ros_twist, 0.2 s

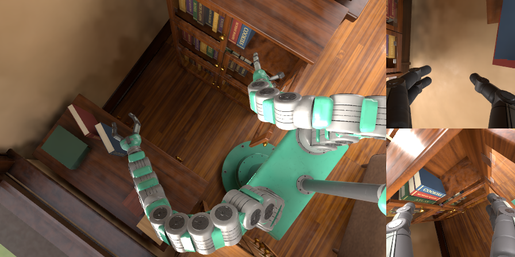R 424 -215 325, 22 -67 -71, -85 22 -47, 126, tips 0 -75 146, 12 74 147, -12 74 147. L 776 317 194, 88 -42 -23, 42 91 -5, 70, tips 0 44 146, 12 -43 147, -12 -43 147. Camera 375 275 1336, 12 -12 -99, -77 -64 -1

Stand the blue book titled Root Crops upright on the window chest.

finished: true
